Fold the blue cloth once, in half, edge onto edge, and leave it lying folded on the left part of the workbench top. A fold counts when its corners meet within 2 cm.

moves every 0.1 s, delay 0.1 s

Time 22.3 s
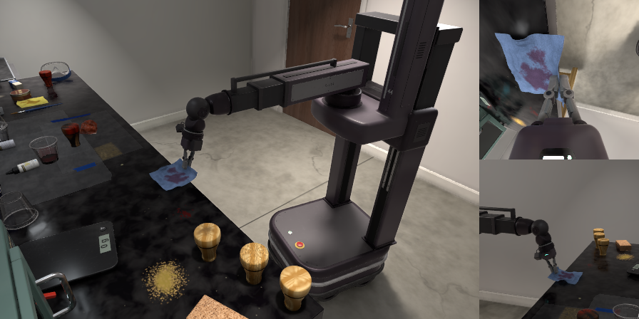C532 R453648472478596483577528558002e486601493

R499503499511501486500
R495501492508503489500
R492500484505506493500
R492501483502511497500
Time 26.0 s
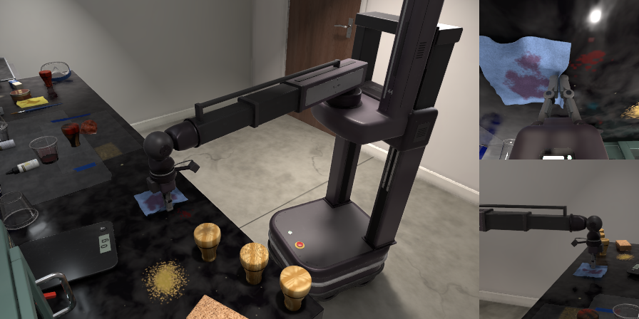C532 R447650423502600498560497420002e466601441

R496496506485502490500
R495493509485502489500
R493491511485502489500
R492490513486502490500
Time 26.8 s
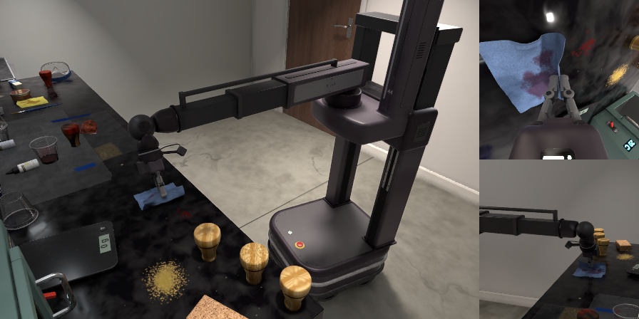C532 R441644432526588461549453427002e450601465

R489500517499500499500
R490500517
R490500517
R490500516
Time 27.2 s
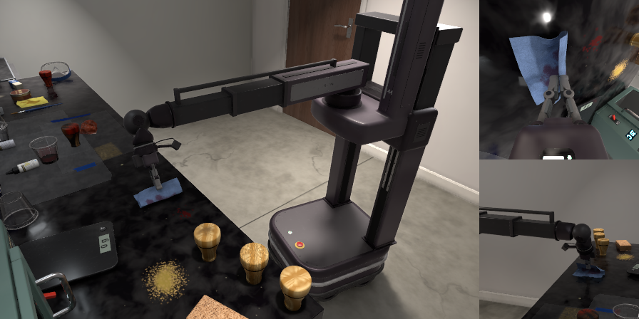C532 R437644439528586458548450428002e445601472

R492500512
R496500506
hold
hold
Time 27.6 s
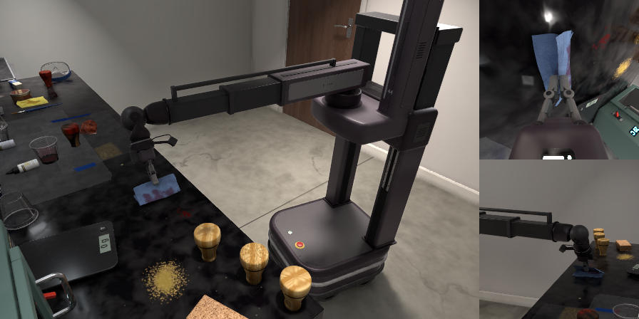C532 R433643444528586458548450428002e442601477

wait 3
R500501500
R500505500e500505500
R500511500e500511500
R500514500e500514500
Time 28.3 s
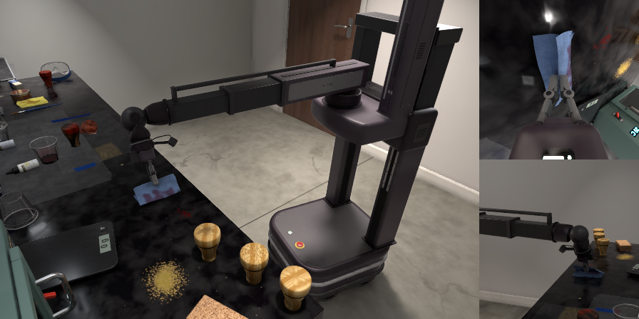C532 R433644444528587458548450428002e442602477

R500512500e500512500
hold
hold
hold
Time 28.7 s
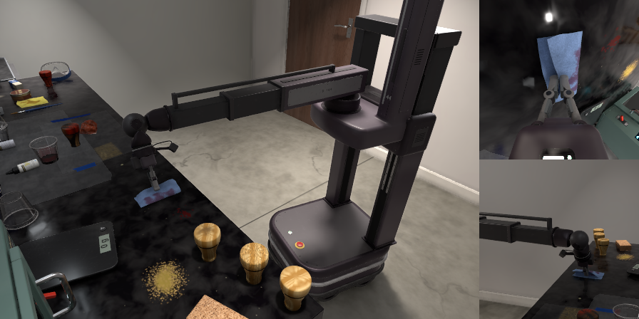C532 R433649444528586458548450428002e442607477

hold
R499498501498500499512
R499497501497500498500
hold
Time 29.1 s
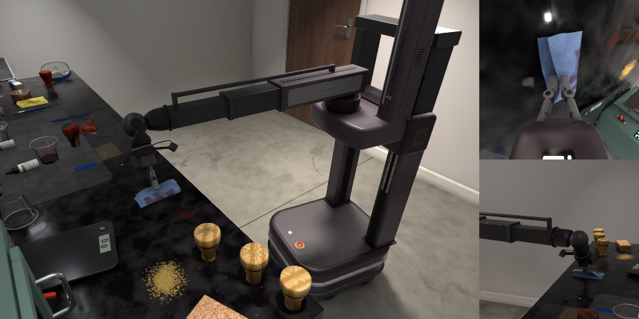C532 R433648445529586457548448429006e442607477

R500499500
R498498504499500499500
R495497508498500499500
R492497512497500498500
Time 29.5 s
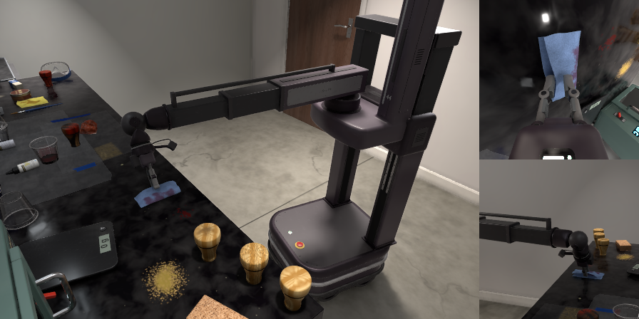C532 R432648446530584455547446430014e441607479

R491496513497500498500
R491497513497500498500
R493497510
R497499505499500499500
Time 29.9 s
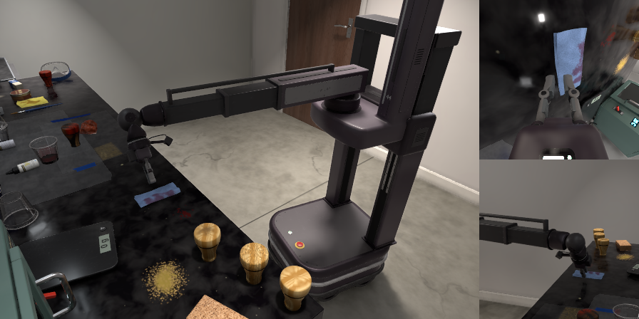C532 R429646451533581452546442433014e437607485

R499499502
hold
hold
hold
R500495500e500495500
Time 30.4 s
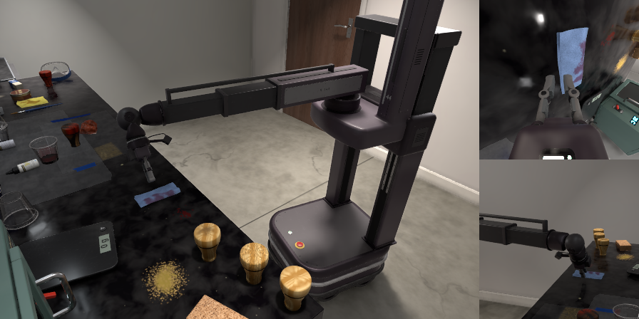C532 R428646452533581451545441433014e436607486

R500487500e500487500
R500478500e500480501
R500473500e499478502
R500471500e499477502
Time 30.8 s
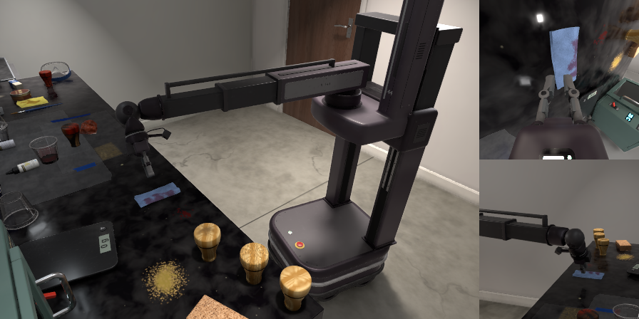C532 R428640452533581451545441433014e436602486

R500472500e499478501
R500475500e500478500
R500482500e502480498
hold
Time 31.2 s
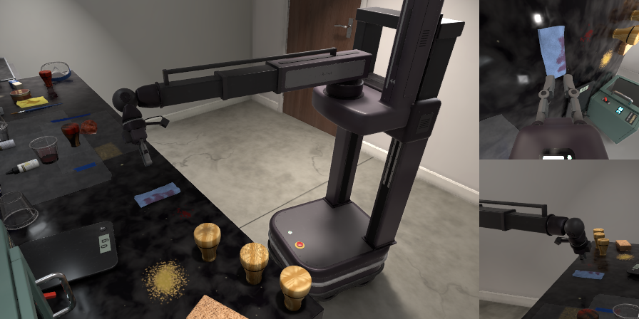C532 R428630452534580451545440433014e435592487

hold
hold
hold
hold
R505499507500500500516
